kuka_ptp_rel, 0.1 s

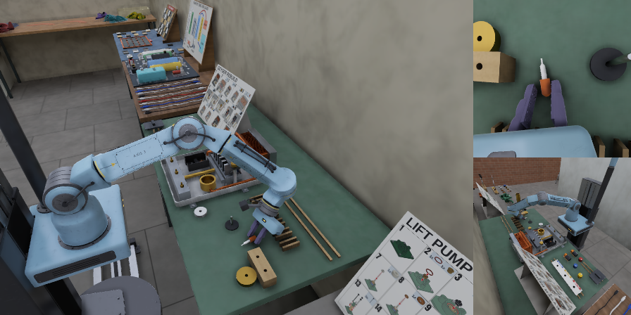R joints 3 68 -37 65 -22 102 -76, 562 -247 16, -61 -14 -78, -23 97 0, 25. Torso joints 456. Base. Camera 284 -844 772, 30 77 -57, 92 -38 -3

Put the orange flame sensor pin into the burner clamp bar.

PTP_REL {A1 0.07, A2 -0.03, A3 -0.01, A4 0.00, A5 -0.03, A6 -0.02, A7 -0.05}
GRIP(0.2)
